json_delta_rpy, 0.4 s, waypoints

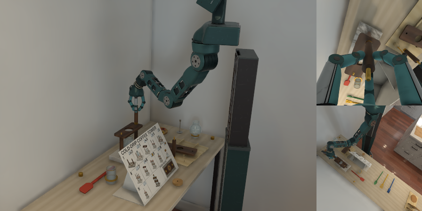R 476 -359 281, 0 1 -100, -91 41 0, 19, tips 0 -19 152, 14 8 151, -16 9 152. Base. Camera 82 1689 1094, 12 -93 -35, -99 -14 3

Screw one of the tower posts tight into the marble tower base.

{"arm": {"position": {"x": 1.0, "y": -0.8, "z": 0.3}, "rotation": {"roll": 0.0, "pitch": 0.3, "yaw": 40.2}, "grip": 0.17, "thumb": {"thumb_x": 0.0, "thumb_y": -2.0, "thumb_z": -0.1}, "index": {"index_x": 2.3, "index_y": 1.5, "index_z": 0.2}, "middle": {"middle_x": -1.8, "middle_y": 1.4, "middle_z": 0.2}}}
